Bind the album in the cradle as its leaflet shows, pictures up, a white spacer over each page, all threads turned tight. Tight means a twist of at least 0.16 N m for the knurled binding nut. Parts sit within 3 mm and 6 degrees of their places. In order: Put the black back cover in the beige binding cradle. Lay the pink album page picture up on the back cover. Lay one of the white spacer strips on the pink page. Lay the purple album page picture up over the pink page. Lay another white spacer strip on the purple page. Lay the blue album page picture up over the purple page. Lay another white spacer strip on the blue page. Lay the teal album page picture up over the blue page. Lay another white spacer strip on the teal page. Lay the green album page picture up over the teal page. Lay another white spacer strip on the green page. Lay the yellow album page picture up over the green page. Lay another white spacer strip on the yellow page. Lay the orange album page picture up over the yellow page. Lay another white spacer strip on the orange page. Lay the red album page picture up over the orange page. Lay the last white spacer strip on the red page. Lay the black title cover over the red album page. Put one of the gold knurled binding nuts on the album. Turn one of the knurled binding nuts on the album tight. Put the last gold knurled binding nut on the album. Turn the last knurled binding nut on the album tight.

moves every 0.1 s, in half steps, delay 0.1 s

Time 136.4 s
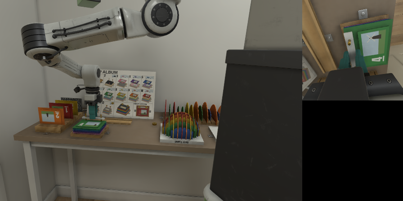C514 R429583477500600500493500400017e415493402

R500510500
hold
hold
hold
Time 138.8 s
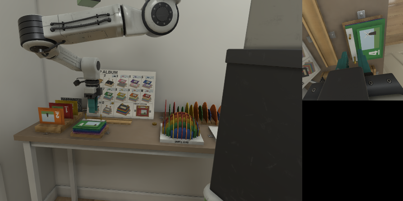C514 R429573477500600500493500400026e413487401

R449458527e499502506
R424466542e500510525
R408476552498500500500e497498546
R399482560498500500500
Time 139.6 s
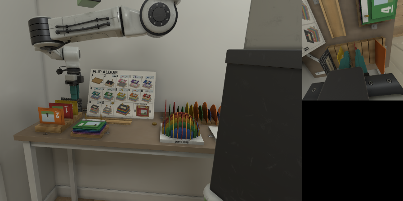C514 R400562494500600499493499400016e413486417

R430494552e514492581
R449504537e515500560
R467510525e512506542
R486510510
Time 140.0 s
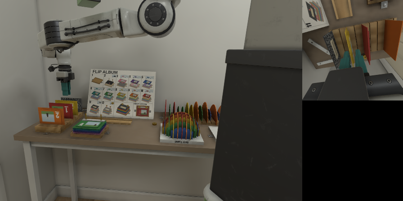C514 R383560506501600498493498400016e416486434

R497504503
hold
hold
R500524500
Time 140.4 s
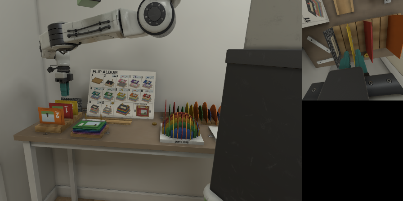C514 R381562508500600498493498400016e417486436

R500546500
R502556501
R500548500
R500538500
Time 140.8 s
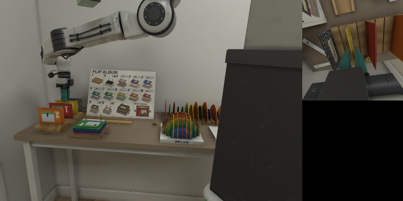C514 R381570508500600498493498400016e418491438

R500526500
R500512500
R500504500
hold
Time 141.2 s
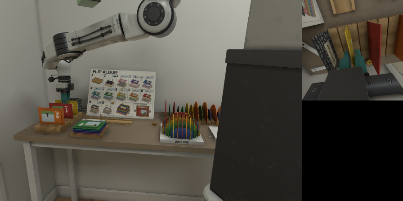C514 R381576508500600498493498400016e419494440

R502500500498500500484
hold
R500498500
hold
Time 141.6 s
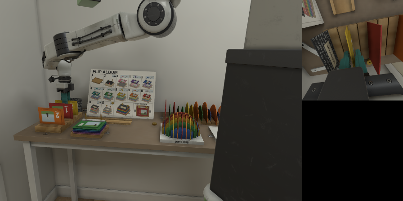C514 R381576508500600497493497400016e420494440

hold
hold
hold
hold
R500490502
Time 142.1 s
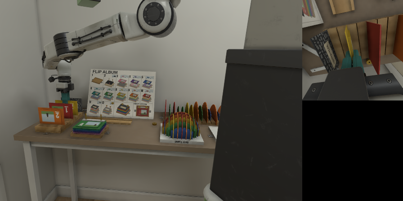C514 R381576508500600497493497400007e420494440

R500480502
R500464500
R502450500504498501500
R504440501510486500500e481468464
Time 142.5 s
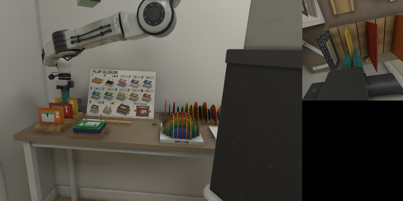C514 R381571508500600497493497400007e419492439

R509440502516470498500e480470451
R518438500523454494500e479478431
R531438499529440491500e481486414
R539444492534430486500
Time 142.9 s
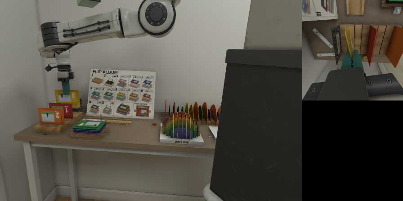C514 R384558508500599510518510402007e415487429

R544452487534428479500
R547462480535428475500
R550470475534428471500e511534394
R551478471535428465500e520542396
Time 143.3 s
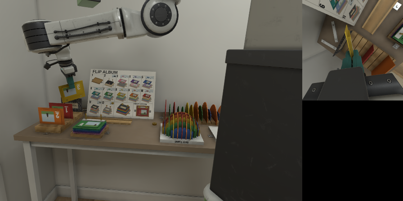C514 R393549505502594535566525429007e413489408

R550482467534432461500
R549488463533434457500
R550492459532438453500
R549498455533440449500e568582407
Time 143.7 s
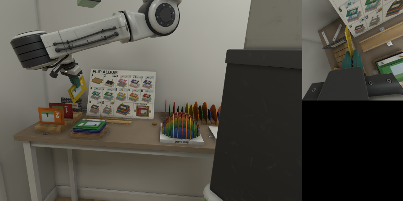C514 R403545498504581558596513476007e419499386

R548502451532444445500e583586411
R546508445531448441500e599592418
R546510443532452438500e616596426
R543518440531456435500e629596439
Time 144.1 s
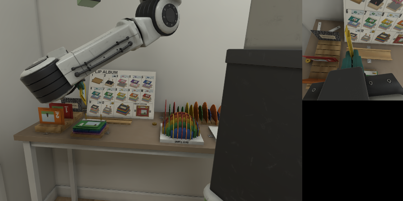C514 R413546487505563577596474514007e436517367

R540522437531458433500e639590453
R539530435530464429500e645582468
R537536433529468427500
R533548434529474427500
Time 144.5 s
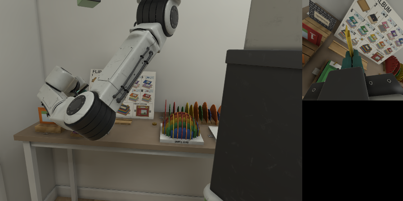C514 R422551474506541591564429528007e465536357

R529560435529478427500
R524568447524484432500
R517568461521490441500
R511560477513496460500
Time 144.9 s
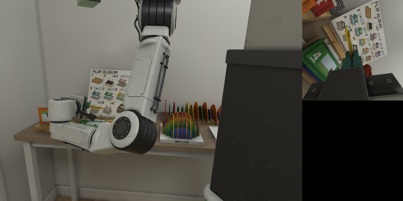C514 R427563462506518598517403517007e491547359

R505548488506498476500
R503528495503500487500
R501510498501500496500
hold
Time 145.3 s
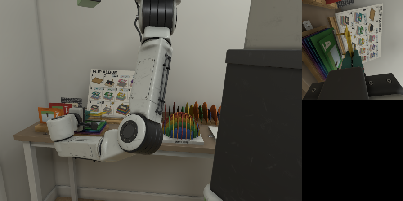C514 R428571460507512599501401512007e495550362

R500500500
hold
R500502500
R500506500
R498508500
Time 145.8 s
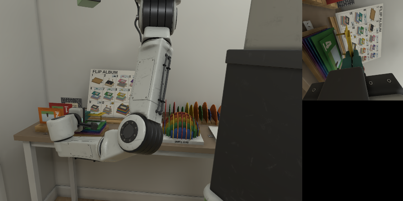C514 R428571460507512599501401512007e495550362

R498510500
R500512500
R502512501
R500510500
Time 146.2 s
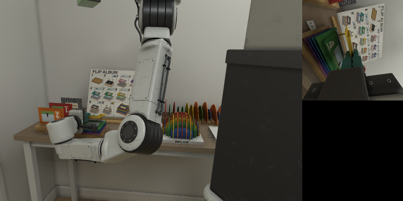C514 R428574460507512599501401512007e495550363

R500510500
R500512500
R500512500
R500512500
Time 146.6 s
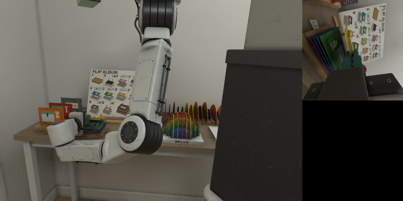C514 R428576460507512599501401512007e495551364

R500512500
R502512500
R500510500
R500510500
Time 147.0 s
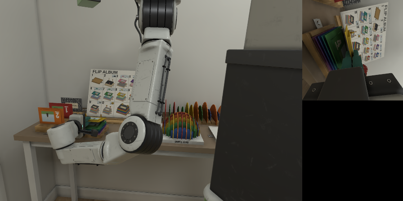C514 R428579460507512599501401512007e495552365

R500510500
R500510500
R500506500
hold
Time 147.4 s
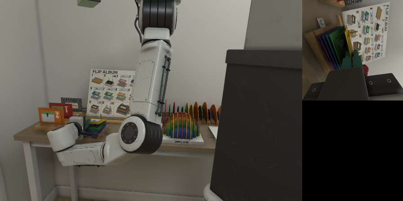C514 R428581460507512599501401512007e495552366

hold
R500500500500500500510
R500500500500500500505
hold
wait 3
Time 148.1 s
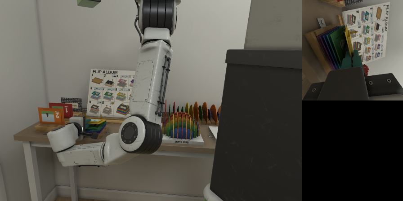C514 R428581460507512599501401512007e495552366

hold
hold
R500500498
R500500492e498494490
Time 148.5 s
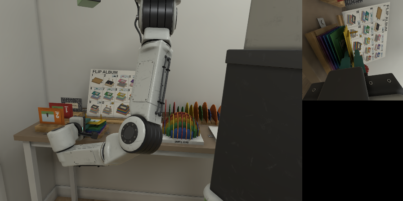C514 R428581460507512599501401512012e495552366

R498500484
R498500474
R498500466
R498498459
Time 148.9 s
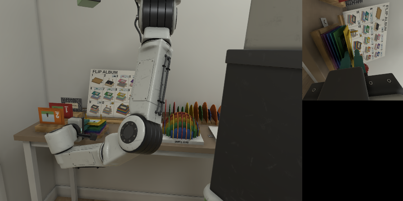C514 R427581456507512599501401512012e495551364

R497498464
R499500478
hold
hold
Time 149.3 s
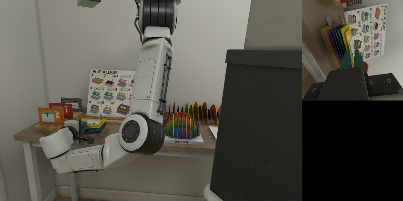C514 R427581449507512599501401512012e496550362

hold
R498488499492500500514
R494478499482500500500
R491470506469500501500
R491468521458502504500
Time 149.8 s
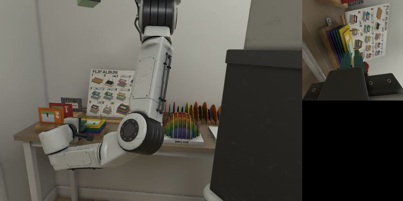C514 R426579449507518598501402518014e495547358

R498466533449506517500
R507468546443510527500
R523470550442516533500
R540474552442522533500
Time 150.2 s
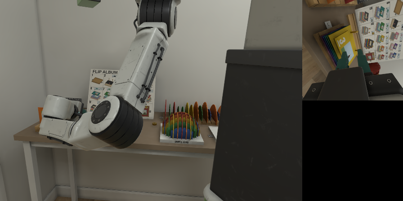C514 R426573455507547588509412546026e479533346

R560476553442528531500
R577480551444532530500
R589482544447532528500
R600484539452534524500
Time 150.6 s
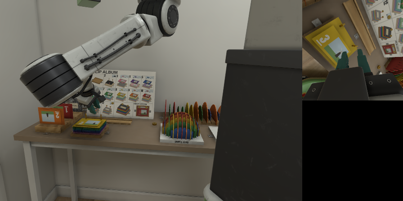C514 R438568467505583556541447574026e445513353

R610486535457534519500
R617490531460534514500
R622492526466532511500
R625494523471530509500e474510688
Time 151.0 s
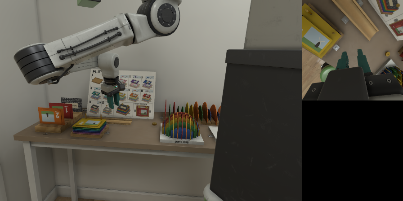C514 R460565475502596526565479573026e423508384

R626496518475530506500
R626496518476528504500
R627498514480526503500
R627500512486526501500e549502667
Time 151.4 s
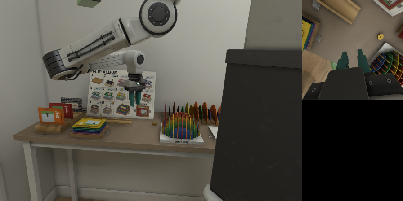C514 R486564479500600507580495560026e422512422

R627500512492524500500e559492656
R627502512496522501500e576502640
R630504509500522500500e586496633
R628504510501522498500e598494620
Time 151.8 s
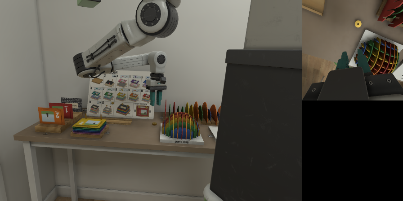C514 R512564482499600499589501546026e435513455

R628504508501520498500e605506602
R627506506500518498500e616516585
R629508503500518500500e621516573
R628508501500516500500e625512562
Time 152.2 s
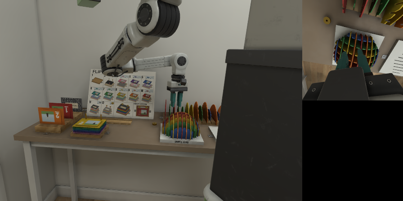C514 R539565484500600500595501532026e457514478

R628510501501516498500e624508550
R626512502501516498500e623504540
R626512500501514498500e627500530
R627514497500512498500e625498521
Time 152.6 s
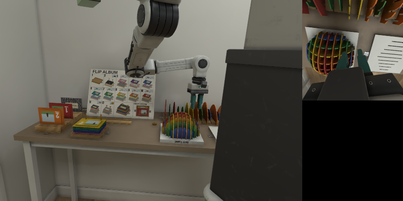C514 R565567484499600500598501521026e483516489

R627516497500512498500
R625518498501510498500
R625520496502506500500
R625522496e622488486
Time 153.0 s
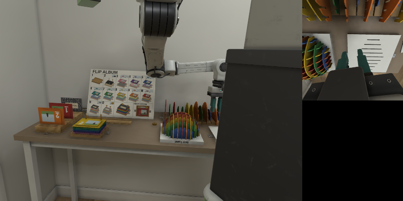C514 R592571483499600499599501513026e510515492

R627524495e620486479
R625526496e617494465
R622534495
R618540494
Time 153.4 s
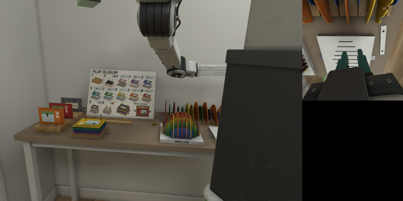C514 R618576482499600499599501512026e536513487

R602546495
R582548498
R552544502
R528538503
